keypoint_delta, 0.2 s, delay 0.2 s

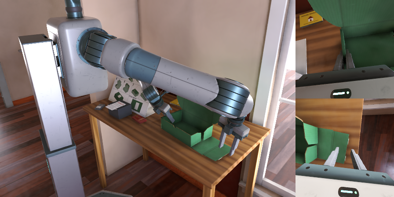R 346 686 918, -7 98 19, 58 19 -79, 50. L 113 695 1233, 46 83 32, 58 -1 -81, 9. Base. Camera 729, -2 41 91, 100 4 0

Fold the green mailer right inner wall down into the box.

R487512520501501497502499497 L503502498496499506502499498 B500500500
